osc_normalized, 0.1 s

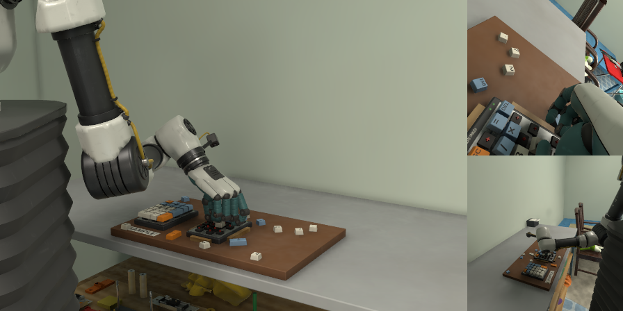R 299 -414 42, -2 -5 -100, -52 -85 5, 13, tips 17 28 104, 18 68 108, 6 43 74, -9 40 66, -21 39 60. Base. Camera -940 -506 485, 97 6 -22, 6 -100 -1

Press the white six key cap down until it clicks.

[0.000, 0.000, 0.000, 0.000, 0.000, 0.000, 0.69, -0.001, -0.011, 0.011, 0.000, 0.000, 0.000, 0.000, 0.000, 0.000, 0.000, 0.000, 0.000, 0.000, 0.000, 0.000, 0.000, 0.000, 0.000]
